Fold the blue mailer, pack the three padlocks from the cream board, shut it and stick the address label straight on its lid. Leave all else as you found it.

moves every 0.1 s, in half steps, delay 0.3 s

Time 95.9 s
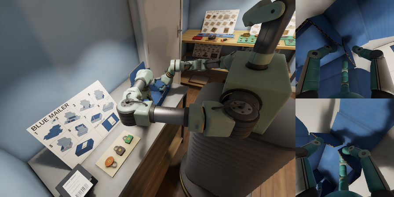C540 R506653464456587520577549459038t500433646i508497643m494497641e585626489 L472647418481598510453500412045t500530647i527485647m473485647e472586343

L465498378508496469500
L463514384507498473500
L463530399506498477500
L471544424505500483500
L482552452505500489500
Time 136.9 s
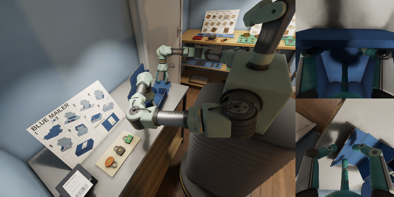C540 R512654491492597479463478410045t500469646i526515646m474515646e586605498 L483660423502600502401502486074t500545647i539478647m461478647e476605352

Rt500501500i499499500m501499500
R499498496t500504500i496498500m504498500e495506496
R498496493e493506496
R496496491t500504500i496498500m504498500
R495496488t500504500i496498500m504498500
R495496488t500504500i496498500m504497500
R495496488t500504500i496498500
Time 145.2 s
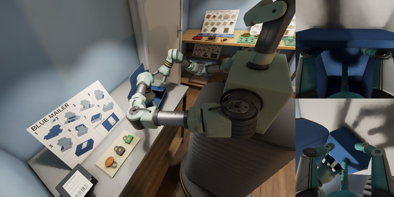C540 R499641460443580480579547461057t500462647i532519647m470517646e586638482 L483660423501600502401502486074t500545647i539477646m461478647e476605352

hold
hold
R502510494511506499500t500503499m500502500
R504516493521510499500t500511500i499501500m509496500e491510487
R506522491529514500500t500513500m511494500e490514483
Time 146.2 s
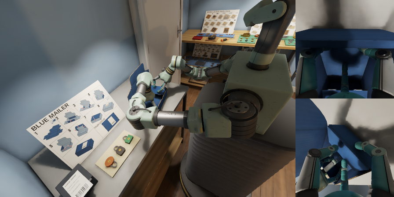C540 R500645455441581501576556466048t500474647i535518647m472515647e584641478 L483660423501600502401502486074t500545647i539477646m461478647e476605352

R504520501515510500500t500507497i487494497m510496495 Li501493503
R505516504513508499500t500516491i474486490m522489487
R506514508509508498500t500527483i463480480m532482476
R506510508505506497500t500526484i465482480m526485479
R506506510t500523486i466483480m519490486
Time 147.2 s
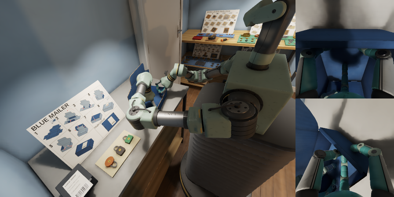C540 R502652456443579522572561468009t500490642i523510644m498500638e583644475 L483660423502600502401502487074t500544647i539477647m461478647e476605352

Rt500512493i481492491m508496494
Rt500510494i483493492m507497495
Rt500486500i499500500m508496495
Rt500481504
Rt500473507i499500500
Rt500473505m513497492
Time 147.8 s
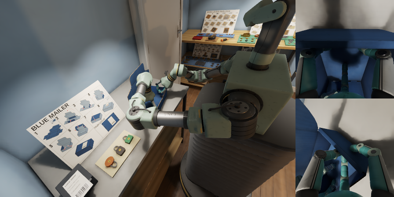C540 R502652456443579523573561469009t500489643i523510644m498500638e583644475 L483660423502600502401502487074t500544647i539477646m461478647e476605352

Rt500472502
Rt500472499 Lt500505501
Rt500472497
Rt500484497 Li502495502
hold
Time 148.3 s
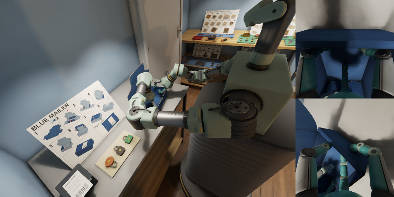C540 R502652456444579523573561468035t500452648i525509644m498498639e583644475 L483660423502600502401502487074t500544647i539477646m461478647e476605352

hold
R499498504498506501500
R500498500494512500500
R500496500485520500500 Li503495503
R499496502481526501500e486500492
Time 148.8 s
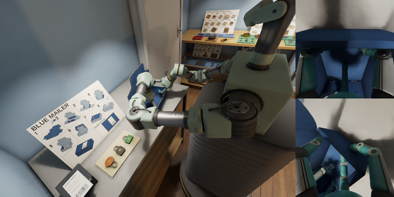C540 R502652456444579523573561468049t500432645i525509644m498498639e583644475 L483660423501600502401502487074t500545647i539477646m461478647e476605352

R499496502483522502500
Rt500505501
hold
R501498502498504499500
Rt500501501
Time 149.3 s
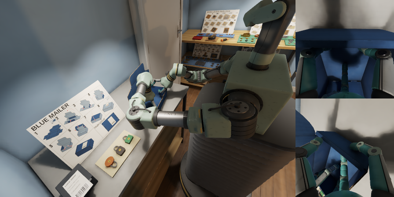C540 R502652456446581523567558454049t500432645i527507645m500498638e581644474 L483660423502600502401502486074t500545647i539477647m461478647e476605352

Rt500499502 Lt500505500
Rt500498502i495503499m511497492
R501498504497504503500t500497502 Li503495502
R501498504495508509500
R501498504492512506500 Lt500504501
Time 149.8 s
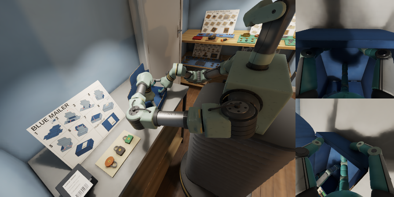C540 R502652456446581523566557452048t500434647i528507645m500498638e581644474 L483660423502600502401502486074t500545646i539478647m461478647e476605352

R499500504490510491500t500506497 Li503494502
R498500506490506483500
R499500504492502483500t500506496
hold
Rt500504501
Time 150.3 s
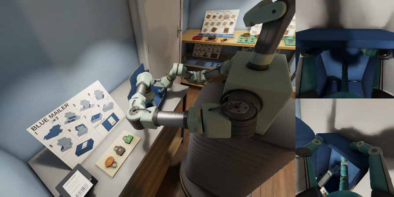C540 R502652456447582522563556447049t500432647i528507644m500499638e581645473 L483660423502600502401502486074t500545646i539478646m461478647e476605352

Rt500504504
Lt500504502i502494503
R501504502t500505502
R501508502501498498500
R501512502t500505502e505514489
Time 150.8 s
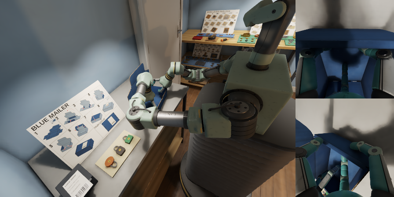C540 R502651456451585521566552445049t500432645i528508645m500499638e579642475 L483660423502600502401502486074t500545646i539478646m461478647e476605352

R501516502501496496500
R501520504503494497500 Lt500504500
R501524504
R501526504502492494500t500508502m511498493 Lt500503500i503494502
R501528504502492494500
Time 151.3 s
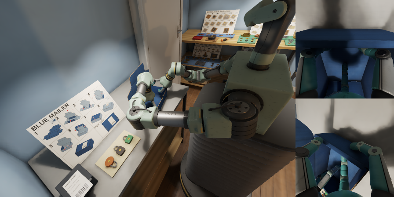C540 R502652456449584521566553447050t500431647i527507644m500498638e579643474 L483660423501600502401502486074t500545647i539478647m461478647e476605352

R501530504
R501528502498494491500
Rt500510500
Rt500514499 Li503493502
Rt500518499
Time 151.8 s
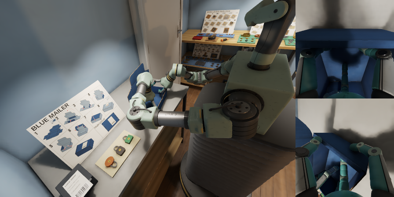C540 R502653456447582523567557452052t500428646i525509644m502496636e581646473 L483660423502600502401502487074t500545647i539478646m461478647e477605352

Rt500522500
Rt500525503
R499518502496498493500t500521505
hold
hold
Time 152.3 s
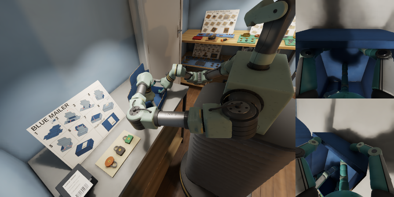C540 R502654456448582523568556453051t500430643i526509644m502496636e581646473 L483660423502600502401502487074t500545646i539477646m461478647e477605352

hold
hold
Lt500502501i504494503
hold
hold
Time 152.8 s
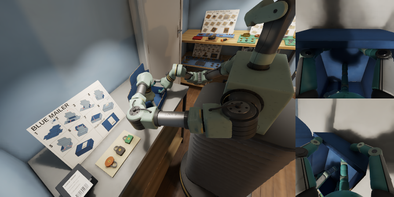C540 R502654456447582523567557453051t500431646i526510644m502497637e582646473 L483660423502600502401502487074t500545646i539477646m461478647e476605352

R502524501
R502526501495498488500
R502530501
R502532501495496486500
R502534501
R502536501494496486500t500508501
Rt500511502
Rt500515503
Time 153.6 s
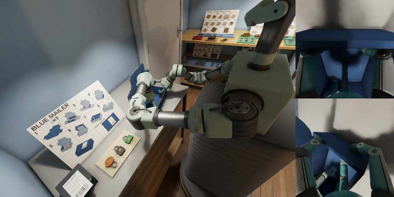C540 R502654456447582523568557454052t500429646i525509644m501496637e582646473 L483660423502600502401502487074t500545647i539477646m461478647e477605352

Rt500523504
Rt500526505
hold
hold
hold
R498534499490500485500 Li505493503
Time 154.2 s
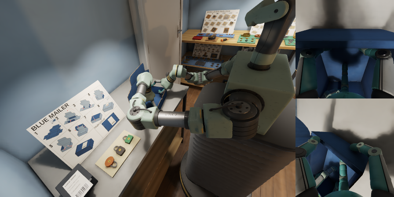C540 R503654456447582523568557455054t500427645i525509644m501494636e582647472 L483660423502600503401502487074t500545647i539478646m461478647e477605352

R498538499488502482500
R499540498486502482500
R499542498486502482500
Li505493502
Lt500502500
R498542499
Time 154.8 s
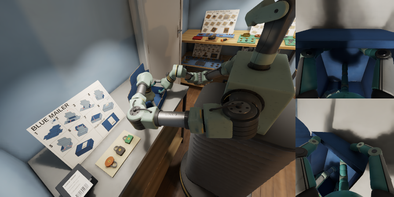C540 R503654456447582524567557453055t500426645i526509644m502495636e582647472 L483660423502600502401502487074t500545647i539478647m461478647e477605352

hold
R498542499 Li506493502
hold
R498542499489496480500
R498542499492492477500
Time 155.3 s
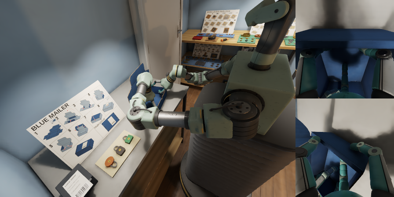C540 R503655456447582524567557452056t500426645i527508644m502494636e582647472 L483660422502600503401502487074t500545646i539478646m461478647e477605352

R498542499492490477500 Lt500501501
Rt500511501 Li506492503
R498538501490494483500t500517501
R498532501492498490500t500524502
R498520501496500499500t500531504e509516488
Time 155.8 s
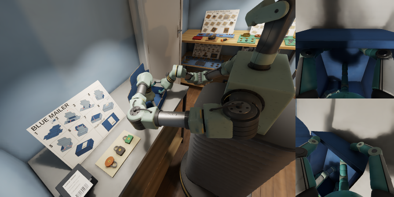C540 R503655456448582524569557455056t500426645i526508644m502494636e582646472 L483660423502600503401502487074t500545646i539478646m461478647e477605352

R498512501498502508500t500528504
R500502500500504516500t500526504
R502494501500506523500t500525504
R502490499502504521500
Rt500502500
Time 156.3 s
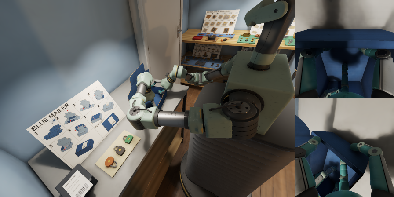C540 R502655456444579524566560455053t500429645i527510644m503496636e584649471 L483660423502600502401502486074t500544647i539477647m461478647e476605352

Rt500494498m507497494
Rt500485496 Lt500503500i506494502
Ri493498498
Rt500500499 Lt500504500
Rt500508501i500500501m493504507 Li505494503
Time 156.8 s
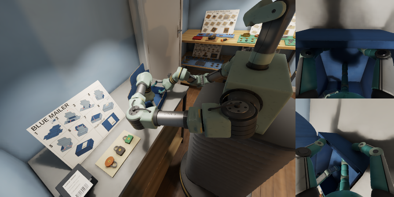C540 R502653456437573527558567454050t500436647i528512645m504498637e587652470 L483660423502600502401502486074t500544647i539477647m461478647e476605352

Ri501500500m491505508 Lt500504501
Rt500505501m489507508 Li505494503
Ri499500500m488509508 Li505494503
Ri499500500m489509507
Rm494507505
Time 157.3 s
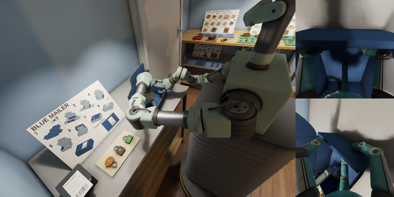C540 R502653456437573527558567454050t500435646i529512646m498500642e587652470 L483660423502600502401502486074t500545646i539477646m461478647e476605352

Rm503502500
Rm509498496
hold
Lt500503502
Rm502501500
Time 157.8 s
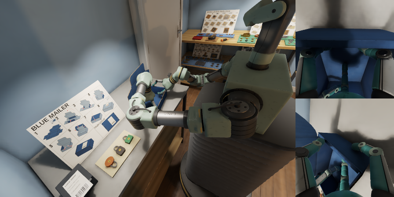C540 R502653456437573527558567454056t500436646i529512645m488507649e587652470 L483660423502600502401502486074t500545646i539478646m461478647e476605352

hold
Rm500502501 Lt500503501
Rm500502500
hold
Rm499502500 L500500500500500500500
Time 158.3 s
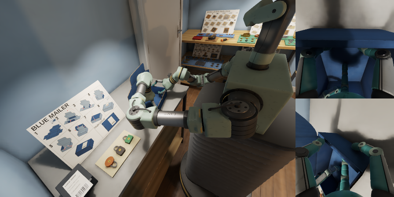C540 R502653456437573527558567454051t500436646i529512646m495504646e587652470 L483660423501600502401502486074t500544647i539477647m461478647e476605352

Lt500503500i504494502
hold
L503500497t500500499i503495500
Rm502501499 Lt500498499i502496500
Rm503500499 Li502497500
Rm504500498 L502496499500500500500i501498500
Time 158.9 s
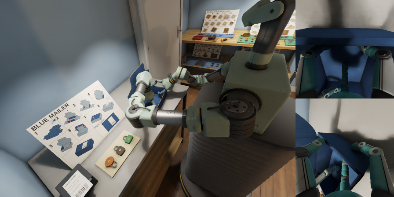C540 R502654456437573526558567454053t500436646i529512646m494505646e587652470 L482660423502600501401502486077t500547647i541475648m461478647e476604352

Rm504500498 Li500500499
Rm504500498 Li500501499
Rm504500498 Li498503499
Rm504500498 Li498504499
R502494499 Lt500502500i500502499m498498500
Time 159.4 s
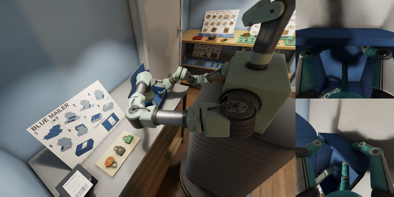C540 R502653456437573527558567454051t500436646i529512646m497505645e587652470 L483660423502600501401502486077t500545646i542473648m461478647e476604352

R502488501
R501476504500500500500 L501498498
R501454504499500496500
R501432504496500491500
R500432500494500490500e449438534
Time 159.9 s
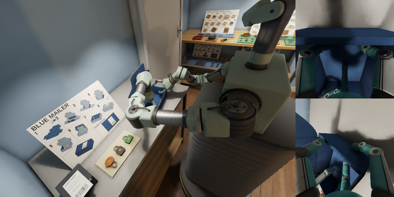C540 R502652457437573526558567454051t500436646i529512645m501505643e587651470 L483659423502600501401502486078t500547646i541476646m459476647e476604352

R501452498
R502476499
R502490499501500498500
hold
Rt500497501
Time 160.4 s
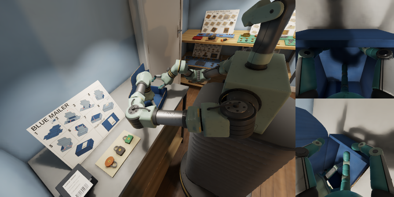C540 R502643457440576525561564453051t500436646i529512645m501505642e580643475 L482660423502600501401502486079t500547646i541476646m459476647e476604352

Rt500496501
R502500499t500495501 L501504496
R503506497501500502500t500497500 L504518495504500501500
R503500497t500498500 L504528495
R503472497499500498500e485466519 L504526495504502501500
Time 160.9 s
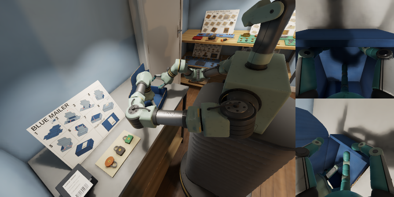C540 R502643457441576525561563453053t500433647i529512645m501505642e579642476 L482660423502600501401502486079t500547646i541476646m459476647e476604352

R504444501494502490500e472402559 L504514495
R506426514488504482500e474356586 L503484497t500500501i500499502
R515428529481510478500e491352587 L504452499i500499503
R531442548471516476500e517380573 L508420500
R541456557467522476500e532414556 L510396501i500500501
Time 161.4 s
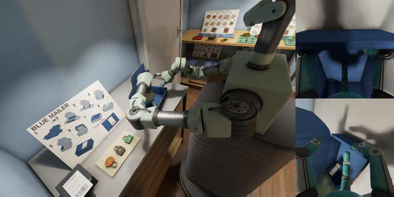C540 R502637457443579524563561451054t500430647i528512645m501505642e577631482 L483660423501600502401501487079t500548646i541477645m459476647e476605351

R543468564465526478500e540436544 L513392499i500500499
R537474562465530478500e534448534 L509394496500498500500
R526478557464534480500 L502400484
R516478548466536480500 L493416459500492500500
R507478541467538483500 L478444421498488499500
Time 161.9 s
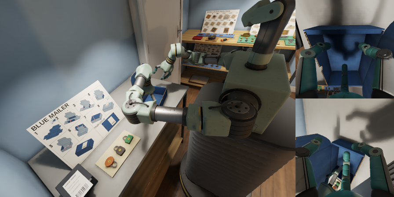C540 R509629468459590513562538432054t500430647i528512645m501505642e582612494 L484643423501600503401501487079t500548647i541476647m459476647e474591352

R505478536471538484500 L466470387498482499500
R503480534473538484500 L458488366498480499500
R502480532473540484500 L455498359498478499500
R501480534474540482500 L451504362498478499500e491508367
R501482534474542482500 L445510367498478499500e498518377
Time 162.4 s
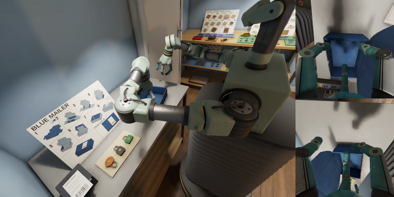C540 R511626477473596501545513412054t500430647i528512645m501505642e585603498 L480632408501600503402501478079t500548647i541476646m459476647e471582337

R501482534476542481500 L435518372496478499500
R500484529479536484500 L428526377496478499500
R501486519487524488500 L421532381496478499500
L418534384498478501500
L417536386498478501500
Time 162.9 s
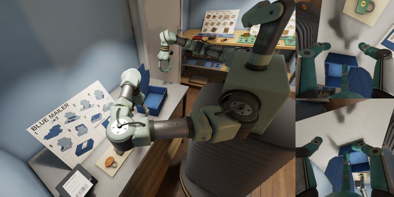C540 R512623483483598491522494403054t500430647i528512645m501505642e585596499 L469634385501600502406501465079t500548647i541476646m459476647e470584316

L426532399498482501500
L451522431498488501500
hold
R502498501
hold
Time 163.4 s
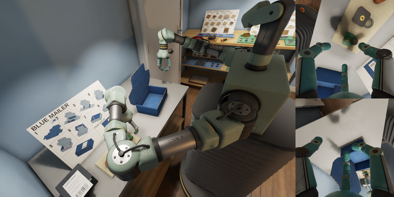C540 R512622485486598487514489402054t500430647i528512645m501505642e584593499 L453641362501600500412501452079t500548647i541476646m459476647e474589296

hold
hold
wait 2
R504498499 L502496499
hold
hold
